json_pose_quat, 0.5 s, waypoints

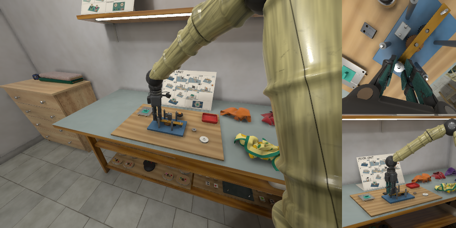R 728 -1 79, 0 0 -100, -100 5 0, 23. Base. Head -7 32. Camera 139 -12 466, 84 -10 -54, -12 -99 0
{"arm": {"position": [0.728, -0.001, 0.079], "rotation": [0.003, -0.688, 0.726, -0.001], "gripper": 0.023}, "base": [0.000, 0.000, 0.000], "head": [-0.123, 0.566]}

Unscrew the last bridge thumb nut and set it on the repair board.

{"arm": {"position": [0.726, -0.003, 0.079], "rotation": [0.003, -0.976, 0.220, 0.006], "gripper": 0.017}}
